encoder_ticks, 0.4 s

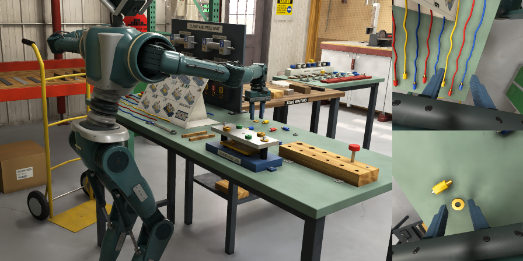R joints 77 21 -78 52 -106 88 130, 609 -198 25, 0 -3 -100, -99 17 -1, 40. L joints 101 108 -81 139 -77 106 -58, 227 392 181, 0 0 -100, -100 0 0, 50. Torso joints 419. Base. Camera -752 -1573 506, 57 77 -28, 81 -59 3
2919,2292,1160,2642,846,3053,3522,40,3201,3273,1131,3626,1176,3255,1392,50,419,0,0,2048

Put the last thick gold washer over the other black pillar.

2908,2290,1157,2637,842,3041,3520,40,3201,3273,1131,3626,1176,3255,1392,50,419,0,0,2048
